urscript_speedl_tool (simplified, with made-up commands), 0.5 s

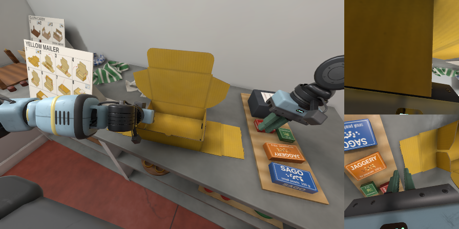R 307 333 274, -26 96 6, -94 -26 24, 14. L -103 396 410, 18 63 75, -97 0 24, 3. Base. Camera 1220, 0 71 71, 100 0 0

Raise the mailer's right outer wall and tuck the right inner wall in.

right: speedl(in_tool([0.000, 0.000, 0.000, 0.00, 0.00, 0.00]), a=5)
right: rq_move(223)
left: speedl(in_tool([0.002, -0.001, 0.004, 0.00, -0.09, 0.00]), a=5)
left: rq_move(243)
set_base([0.000, 0.000, 0.000])
